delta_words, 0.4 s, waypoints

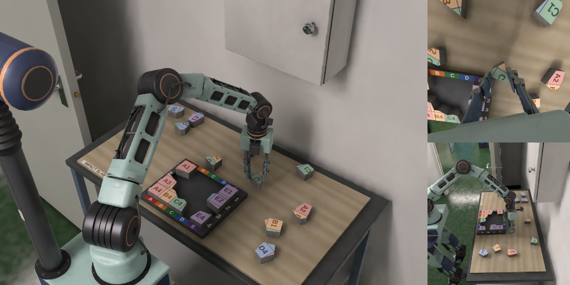R 105 1179 1215, 1 100 1, 97 0 -25, 42. Base. Camera 2094, -2 65 76, 100 3 0

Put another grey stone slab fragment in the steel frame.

R left 62 up 15 near 12 ccw 28 close 8
